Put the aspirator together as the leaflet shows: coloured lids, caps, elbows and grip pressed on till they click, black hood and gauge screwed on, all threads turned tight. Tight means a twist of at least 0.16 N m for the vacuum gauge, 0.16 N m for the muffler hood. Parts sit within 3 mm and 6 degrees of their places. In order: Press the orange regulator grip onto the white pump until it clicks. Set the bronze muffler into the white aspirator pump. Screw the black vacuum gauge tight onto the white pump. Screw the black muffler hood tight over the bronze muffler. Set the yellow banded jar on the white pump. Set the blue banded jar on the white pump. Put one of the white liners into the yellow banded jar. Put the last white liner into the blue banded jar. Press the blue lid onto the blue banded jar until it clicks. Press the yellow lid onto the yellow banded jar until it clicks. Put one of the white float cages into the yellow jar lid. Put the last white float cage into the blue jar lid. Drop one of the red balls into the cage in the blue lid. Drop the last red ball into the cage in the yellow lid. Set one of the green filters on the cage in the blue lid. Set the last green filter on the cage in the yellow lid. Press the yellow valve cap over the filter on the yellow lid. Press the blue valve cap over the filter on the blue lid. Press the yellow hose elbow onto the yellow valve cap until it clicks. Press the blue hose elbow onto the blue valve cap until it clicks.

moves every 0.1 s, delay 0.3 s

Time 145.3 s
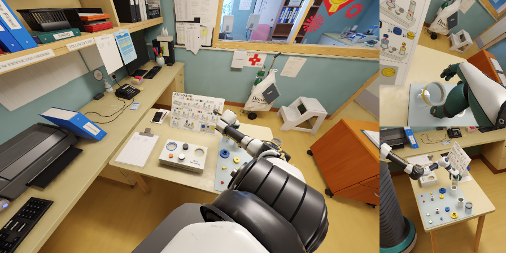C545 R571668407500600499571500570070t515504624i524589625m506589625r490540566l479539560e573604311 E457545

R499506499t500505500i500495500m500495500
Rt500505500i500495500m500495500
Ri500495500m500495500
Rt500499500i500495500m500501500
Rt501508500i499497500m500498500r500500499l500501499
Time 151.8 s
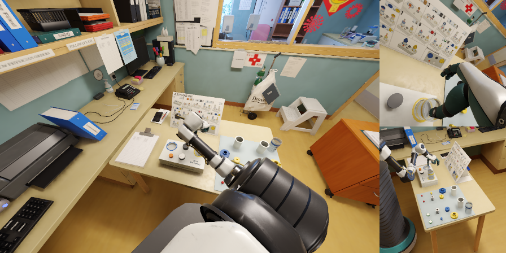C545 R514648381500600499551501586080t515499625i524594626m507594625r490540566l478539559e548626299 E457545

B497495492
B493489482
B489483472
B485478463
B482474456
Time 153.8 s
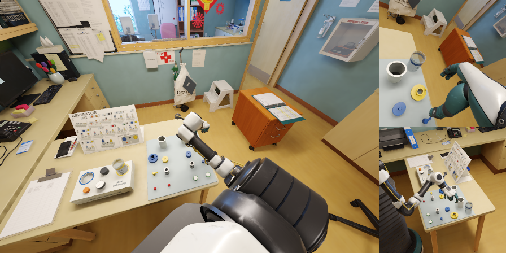C545 R513648381500600500551501586080t515499625i524594626m507594625r490540566l478539559e545626299 E457545

hold
hold
hold
hold
hold
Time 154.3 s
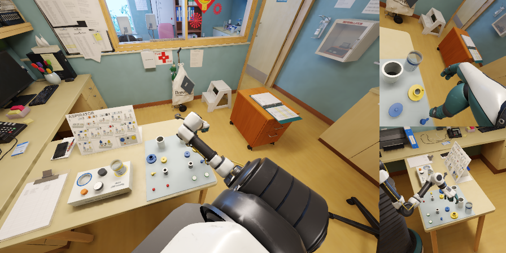C545 R514648381500600500551500586080t515499625i524594626m507594625r490540566l478539559e548626299 E457545

hold
R498500502500498500500
R497502506501495500500
R496505513501489500500
R495507518500485500500
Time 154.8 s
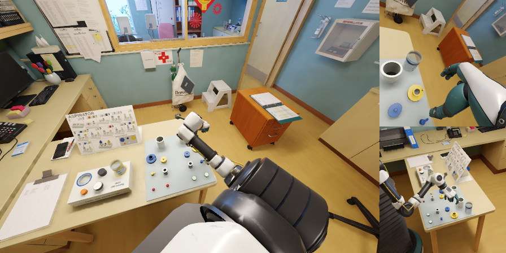C545 R514648381500600500551500586080t515499625i524594626m507594625r490540566l478539559e548626299 E457545

R493509522500482500500
R492509524501480500500
R492510525501479500500
R492510525501479500500
R492510525500480500500
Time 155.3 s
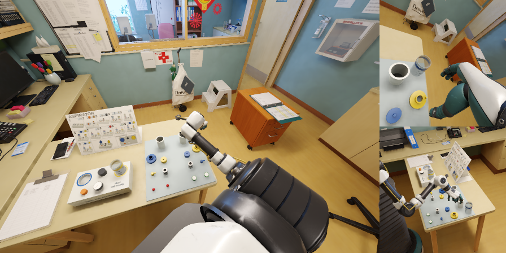C545 R512651389500600499533501594080t515499625i524594626m507594625r490540566l478539559e550624302 E457545

R492510525500480500500
R492510525501480501500
R492510525501479501500
R492510524501479500500
R492510524501480500500
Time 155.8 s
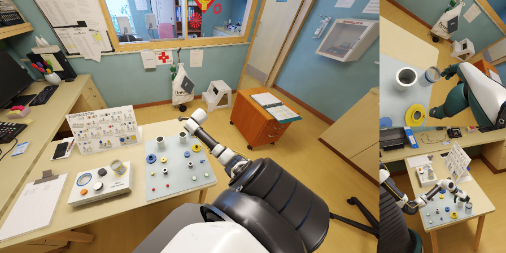C545 R508658403501600499494501600080t515499625i524594626m507594625r490540566l478539559e549620308 E457545

R492509523501481500500
R493508521501483500500
R495505515500487500500
R497502509500491501500
R498499503
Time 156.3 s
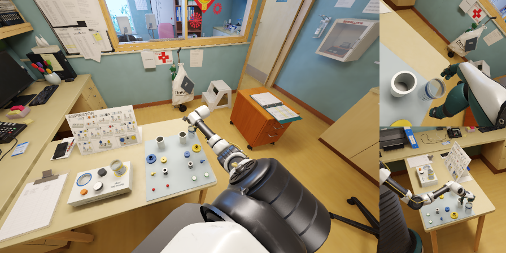C545 R505664415501600500460500592080t515499625i524594626m507594625r490540566l478539559e542616316 E457545

hold
hold
hold
hold
hold
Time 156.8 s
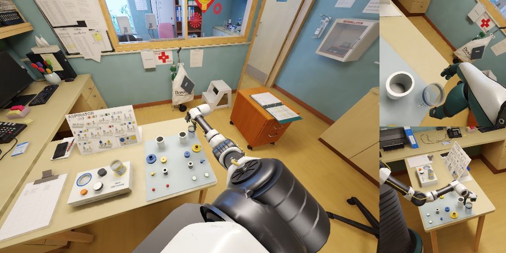C545 R504665419500600500450500587080t515499625i524594626m507594625r490540566l478539559e538612321 E457545

hold
R501499498
hold
R501498498
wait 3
R500503499t500504500i499497500m500495500
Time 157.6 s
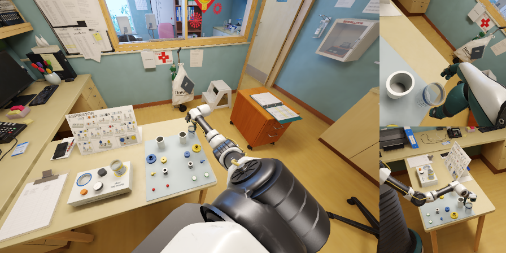C545 R504666419500600500451500587080t515499625i524594626m507594625r490540566l478539560e538612321 E457545

R500508499501500499500
R500513500i500497500
R500513500t500503500i500497500m500495500
R500513499t500503500i500497500m500495500
R500511498t500503500i500497500m500495500
R500506498t500503500i500497500m500495500
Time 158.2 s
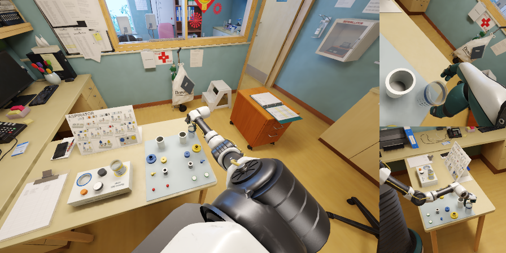C545 R504670420501600500451500587072t515503625i524591626m507589625r490540566l478539559e536613321 E457545

Rt500504500i500497500m500495500
Ri500497500m500495500
Rt500504500i500497500m500495500
Rt500503500i500496500m500498500
Rt500499500m499500500
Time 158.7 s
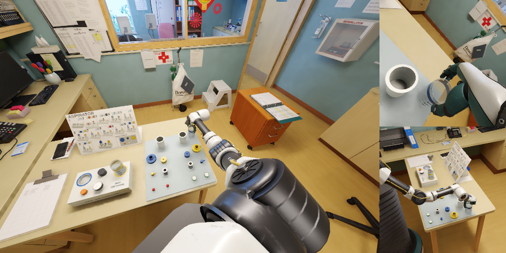C545 R504674419501600500451500587061t515508625i524587626m507582626r490540566l478539559e534613321 E457545

Ri500496500
Ri500496500
Ri500496500
R500497499i500495500
R500492499i500495500m501500500
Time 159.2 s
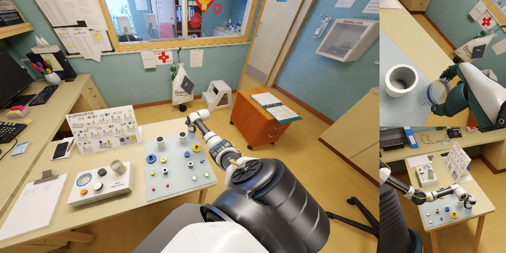C545 R504674419501600500451500587058t515508625i524581626m506581626r490540566l478539560e534613321 E457545

R499484499t500504500i500498500m501497500
R493472500t501514499i500496499m500494498r500501498l501500498
R485463503500502500500t501522498i499492499m500490498r500500497
R472460507500504500500t501523497i499490498m499490497l501501497
R461463510500506500500t501523497i499487498m500488498r500500497
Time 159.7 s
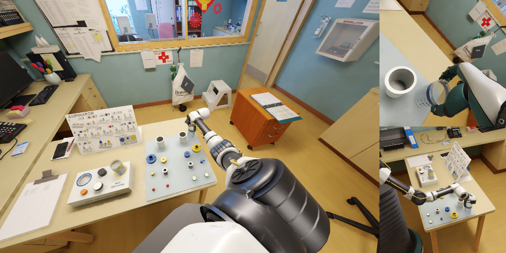C545 R504671420501600500451500587056t515507625i524578626m507579626r490540566l478539559e535613321 E457545

R454468511500507500500r500500497l501500498
R452472512500507500500m500488497l500500498
R450475512500507500500t501523497r500500497l500500498
R450476511500507500500
R449479505500507500500r500501497l500501498
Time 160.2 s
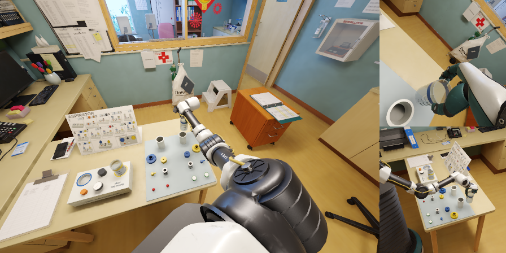C545 R488654425501600500458500591052t515510624i524577626m507578625r490540561l479540556e524609325 E457545

R448481497501507500500
R449485486501507500500
R452489477501507500500r499501498l500501498
R455493467501507500500
R459498460500507500500
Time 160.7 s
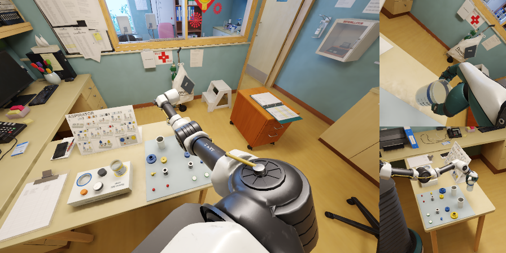C545 R462645428500600500470500595052t515510624i524577626m506578625r490541558l479541553e499594330 E457545

R462501457500507500500r500502499
R464502458500507500500
R467505460500506500500
R471506465500504500500
R479507475
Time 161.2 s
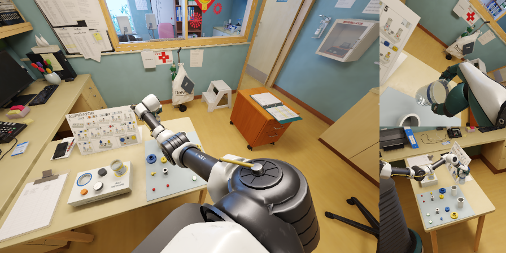C545 R441643412500600500482500598052t515510624i524577626m506578625r490542556l478542551e487599319 E457545

R487507485500501500500
R495504493
hold
hold
B500501501
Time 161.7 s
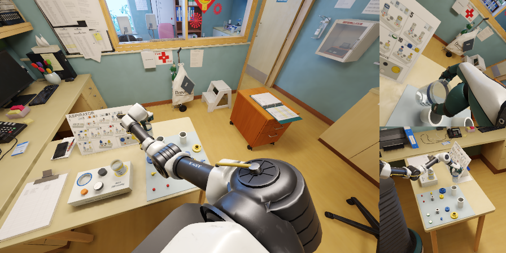C545 R430647399500600501487499599052t515510624i524577626m506578625r490543556l478542551e480603310 E457545

B500506509
B499516523
B498528540
R496497495500500499500 B497538554
B497545564
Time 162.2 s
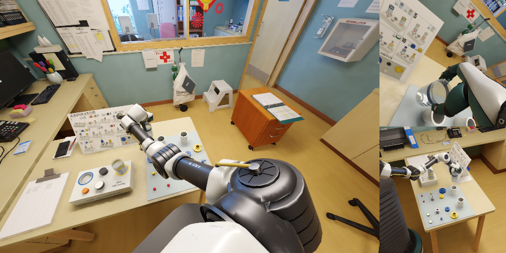C545 R429648399500600500487500599052t515510624i524577626m506578625r490543556l478542551e480603309 E457545

B496549570
B496550571
B496546567
B496540558
B497531545
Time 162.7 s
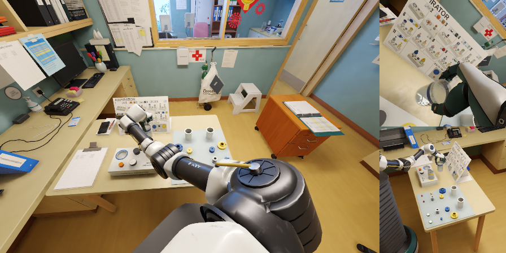C545 R429648398501600500487500599052t515510624i524577626m506578625r490543556l478542551e484602311 E457545

B498521530
B500509514
hold
hold
hold
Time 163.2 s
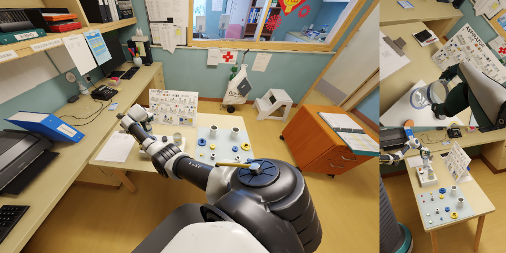C545 R430647400501600500487500599052t515510624i524577626m506578625r490543556l478542551e482603311 E457545

hold
hold
R499500497
R502505499
R503511499
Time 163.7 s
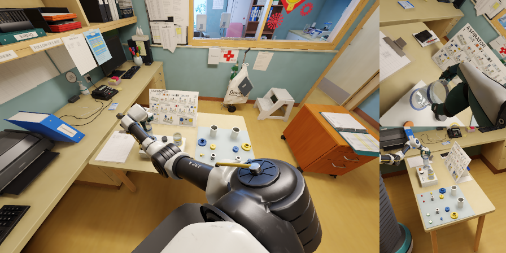C545 R429648399501600500487500599052t515510624i524577626m506578625r490543556l478542551e479602309 E457545

R502515498500501500500
R501513498
R500507498
R500502498
hold
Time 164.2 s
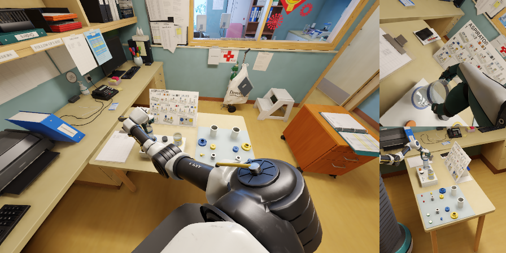C545 R430653399501600500488500599052t515510624i524577626m506578625r490543556l478542551e480603309 E457545

hold
hold
R501500499500500501500
R501502500
R502505502
R501507503t502524497i498488498m500489498
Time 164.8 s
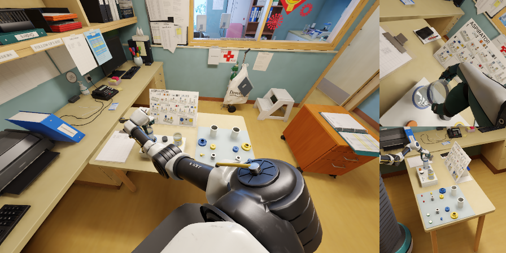C545 R430655399501600500488500599052t515510624i524577626m506578625r490543556l478542551e480603309 E457545

R501507501
R501506499
R501506498
R500506498
R499508498
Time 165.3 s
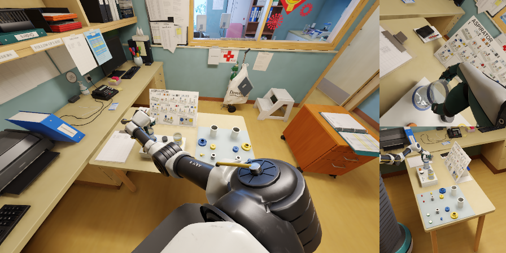C545 R430659400500600500488500599052t515510625i524577626m507578625r490543556l478542551e481602311 E457545

R498510496
R497512495
R497513495
hold
R498508497
